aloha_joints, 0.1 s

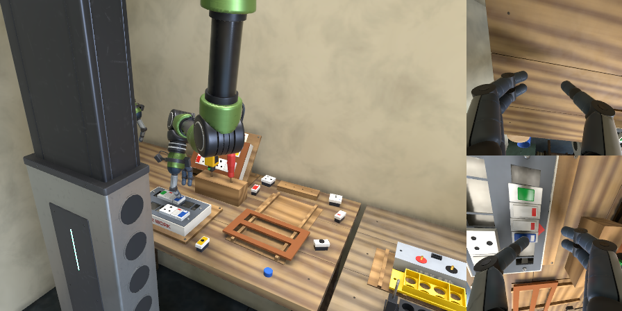R joints -53 0 83 18 -106 43, 283 66 81, 19 0 -98, 96 22 19, 50, tips 0 -33 145, 12 34 146, -12 35 147. L joints 40 20 63 33 -105 58, 471 470 123, 0 0 -100, 9 -100 0, 53, tips 0 36 146, 12 -34 146, -12 -35 147. Torso joints 825. Base. Camera -527 -574 676, 80 44 -41, 49 -87 3
[0.693, 0.349, 1.095, 0.581, -1.838, 1.009, 0.42, 0.000, 0.036, 0.146, 0.012, -0.034, 0.146, -0.012, -0.035, 0.147, -0.924, 0.008, 1.443, 0.306, -1.857, 0.748, 0.40, 0.000, -0.033, 0.145, 0.012, 0.034, 0.146, -0.012, 0.035, 0.147, 0.825, 0.000, 0.000, 0.000]

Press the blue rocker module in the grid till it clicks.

[0.693, 0.349, 1.097, 0.581, -1.840, 1.011, 0.42, 0.000, 0.036, 0.146, 0.012, -0.034, 0.146, -0.012, -0.036, 0.147, -0.927, 0.002, 1.437, 0.293, -1.838, 0.745, 0.46, 0.000, -0.040, 0.147, 0.012, 0.034, 0.147, -0.012, 0.035, 0.147, 0.824, 0.000, 0.000, 0.000]
